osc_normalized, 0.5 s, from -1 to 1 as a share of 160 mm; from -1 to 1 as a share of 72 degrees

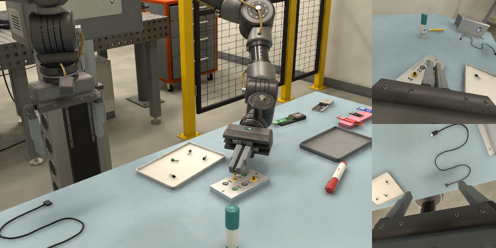R 552 -243 173, 0 0 -100, 0 -100 0, 110. L 666 89 42, 48 -82 -30, -86 -50 0, 6. Camera 1305 -489 523, -75 52 -40, 58 81 -3

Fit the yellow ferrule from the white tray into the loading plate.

[-0.001, -0.001, 0.000, 0.000, 0.000, 0.000, -1.00, -0.006, 0.004, -0.043, 0.000, 0.000, 0.000, 0.88]
